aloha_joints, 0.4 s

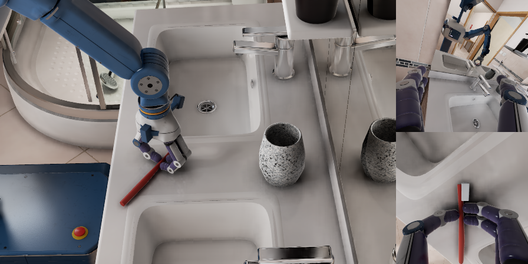R joints 138 22 97 155 40 -145, 543 -343 -1, 0 -1 -100, 86 -51 1, 5, tips 0 -13 128, 12 9 129, -12 10 130. L joints 164 40 126 -43 34 105, 627 234 250, 90 -40 -15, -31 -86 40, 126, tips 0 75 145, 12 -74 147, -12 -74 147. Torso joints 609. Camera 685 -1221 916, -5 73 -69, 100 1 -7
[2.867, 0.700, 2.206, -0.755, 0.588, 1.825, 1.00, 0.000, 0.075, 0.145, 0.012, -0.074, 0.147, -0.012, -0.074, 0.147, 2.411, 0.381, 1.696, 2.697, 0.706, -2.531, 0.04, 0.000, -0.013, 0.128, 0.012, 0.009, 0.129, -0.012, 0.010, 0.130, 0.609]

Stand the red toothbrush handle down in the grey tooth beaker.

[2.863, 0.691, 2.204, -0.757, 0.591, 1.833, 1.00, 0.000, 0.075, 0.145, 0.012, -0.074, 0.147, -0.012, -0.074, 0.147, 2.551, 0.399, 1.749, 2.605, 0.656, -2.369, 0.00, 0.000, -0.009, 0.126, 0.012, 0.004, 0.128, -0.012, 0.005, 0.128, 0.609]
